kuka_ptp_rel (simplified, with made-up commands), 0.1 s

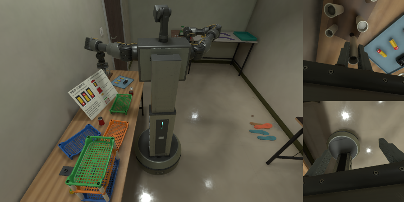R joints 102 43 -100 126 -84 7 172, 435 -270 270, 0 0 -100, 0 -100 0, 110. L joints 90 59 -121 71 -61 9 106, 502 576 112, 0 0 -100, 2 -100 0, 18. Torso joints 813. Base. Camera -978 148 943, 76 -5 -65, -6 -100 1

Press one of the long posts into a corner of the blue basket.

R: PTP_REL {A1 -0.09, A2 -0.04, A3 -0.03, A4 -0.08, A5 0.03, A6 -0.08, A7 -0.04}
L: PTP_REL {A1 1.75, A2 0.46, A3 0.96, A4 4.58, A5 -2.10, A6 -1.54, A7 3.42}
L: GRIP(0.0)
